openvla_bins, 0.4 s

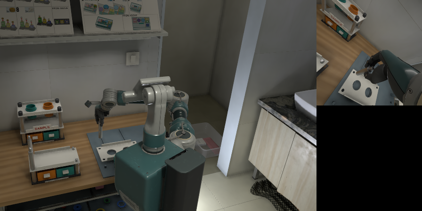R -302 90 1672, -8 88 47, -45 -45 77, 12, tips 15 32 124, 24 59 126, 6 59 126, -10 42 56, -22 42 51. Base. Camera 1092, 7 -88 -47

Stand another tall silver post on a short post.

70 134 83 131 101 114 0 128 128 128 128 128 128 128 128 128 128 128 128 128 128 128 128 128 128
